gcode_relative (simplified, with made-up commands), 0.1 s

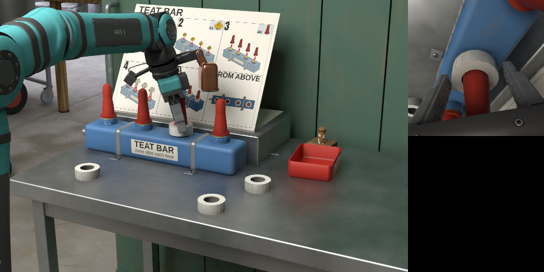R 707 38 100, 16 -18 -97, 73 68 -1, 67. Camera -518 -839 583, 79 52 -32, 55 -84 -1

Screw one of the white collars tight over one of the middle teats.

G91 G1 X-1.1 Y-0.2 Z0.1 A-0.2 B-0.3 C9.9 S66.6
